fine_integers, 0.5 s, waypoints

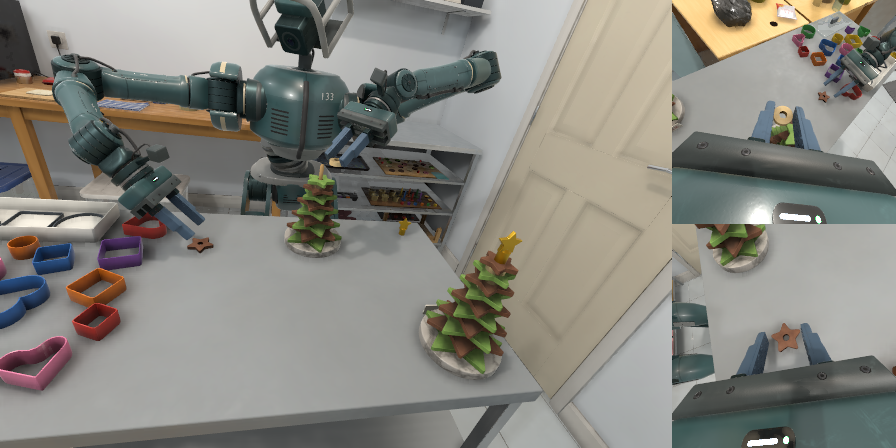R 453 -234 850, 11 70 -70, 99 -16 0, 46. L 459 41 1022, 52 -62 -59, -77 -64 -1, 26. Base. Camera 1021 -86 1205, -84 22 -50, 17 98 15
45282,-23387,85049,-19083,-16318,-8026,4636,45851,4124,102236,22681,-10709,11503,2604,0,0,0

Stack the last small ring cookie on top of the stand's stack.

45339,-23449,84749,-19128,-16330,-8028,4636,41793,2792,102177,22066,-11452,11149,2340,27,-49,-9
